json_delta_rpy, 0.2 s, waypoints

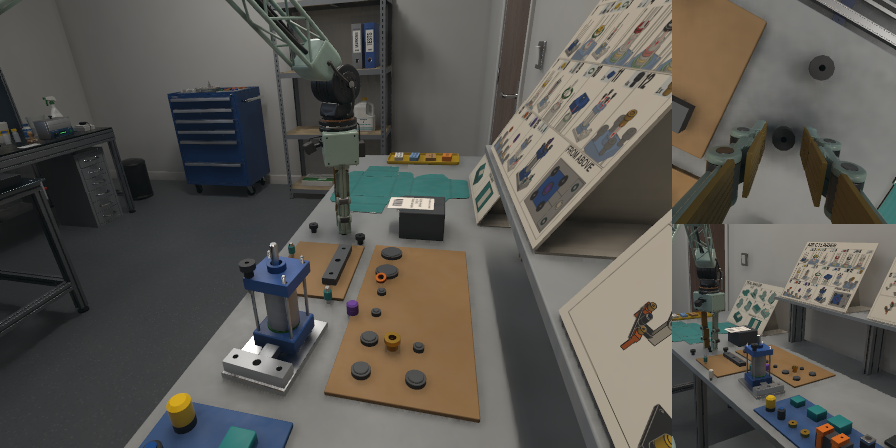R 786 539 839, 1 0 -100, 0 100 0, 39. Camera 707 -368 1248, 6 91 -42, 99 -9 -5

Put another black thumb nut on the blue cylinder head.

{"arm": {"position": {"x": -0.1, "y": 0.0, "z": 0.1}, "grip": 0.08}}
